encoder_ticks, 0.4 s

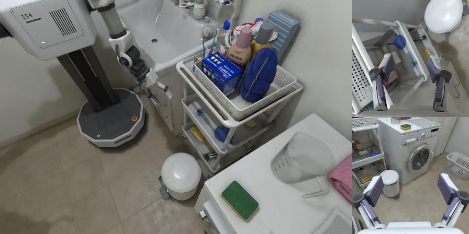R joints 141 51 104 64 -44 28, 602 -346 1006, 61 75 -25, 79 -61 10, 96. L joints 133 -9 118 -129 -21 97, 585 272 875, 49 31 -82, -48 -69 -54, 64. Torso joints 608. Camera 1046 100 1473, -49 24 -84, 50 87 -4
3647,2632,3228,2781,1550,2372,96,3556,1943,3387,576,1814,3154,64,608

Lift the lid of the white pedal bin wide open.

3647,2632,3228,2781,1549,2371,96,3372,1846,3293,429,1641,3286,57,608
